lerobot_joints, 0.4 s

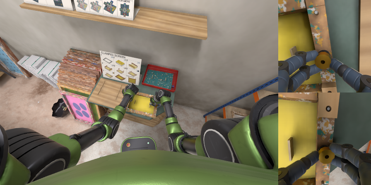R joints 0 -2 85 30 -79 95, 443 -194 51, -4 -18 -98, -17 -97 18, 15, tips 0 -16 144, 12 16 146, -12 15 146. L joints -26 17 59 -38 -75 -88, 536 60 51, -4 -4 -100, 55 84 -6, 13, tips 0 15 144, 12 -19 146, -12 -12 145. Torso joints 840. Base. Head -5 62. Camera 99 -7 986, 47 -4 -88, -8 -100 0
{"right_j1.pos": 0.1, "right_j2.pos": -2.3, "right_j3.pos": 85.0, "right_j4.pos": 29.5, "right_j5.pos": -79.0, "right_j6.pos": 95.3, "right_grip.pos": 12, "right_thumb_x.pos": 0.0, "right_thumb_y.pos": -15.9, "right_thumb_z.pos": 143.8, "right_index_x.pos": 11.5, "right_index_y.pos": 16.3, "right_index_z.pos": 146.1, "right_middle_x.pos": -11.5, "right_middle_y.pos": 15.4, "right_middle_z.pos": 146.1, "left_j1.pos": -26.3, "left_j2.pos": 17.4, "left_j3.pos": 59.2, "left_j4.pos": -37.8, "left_j5.pos": -75.4, "left_j6.pos": -87.5, "left_grip.pos": 10, "left_thumb_x.pos": 0.0, "left_thumb_y.pos": 14.7, "left_thumb_z.pos": 143.7, "left_index_x.pos": 11.5, "left_index_y.pos": -18.7, "left_index_z.pos": 146.4, "left_middle_x.pos": -11.5, "left_middle_y.pos": -11.8, "left_middle_z.pos": 145.2, "t1.pos": 839.5, "forward.pos": 0.0, "left.pos": 0.0, "turn_left.pos": 0.0, "pan.pos": -4.6, "tilt.pos": 61.8}

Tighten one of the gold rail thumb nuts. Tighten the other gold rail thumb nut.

{"right_j1.pos": 0.0, "right_j2.pos": -2.3, "right_j3.pos": 85.1, "right_j4.pos": 29.4, "right_j5.pos": -78.9, "right_j6.pos": 95.4, "right_grip.pos": 0, "right_thumb_x.pos": 0.0, "right_thumb_y.pos": 0.8, "right_thumb_z.pos": 136.1, "right_index_x.pos": 11.5, "right_index_y.pos": 0.6, "right_index_z.pos": 139.5, "right_middle_x.pos": -11.5, "right_middle_y.pos": 0.1, "right_middle_z.pos": 140.2, "left_j1.pos": -26.1, "left_j2.pos": 14.2, "left_j3.pos": 63.7, "left_j4.pos": -37.0, "left_j5.pos": -65.8, "left_j6.pos": -102.2, "left_grip.pos": 0, "left_thumb_x.pos": 0.0, "left_thumb_y.pos": 0.2, "left_thumb_z.pos": 138.0, "left_index_x.pos": 11.5, "left_index_y.pos": -2.9, "left_index_z.pos": 140.6, "left_middle_x.pos": -11.5, "left_middle_y.pos": -5.8, "left_middle_z.pos": 142.5, "t1.pos": 839.6, "forward.pos": 0.1, "left.pos": -0.1, "turn_left.pos": 0.0, "pan.pos": -4.6, "tilt.pos": 61.8}
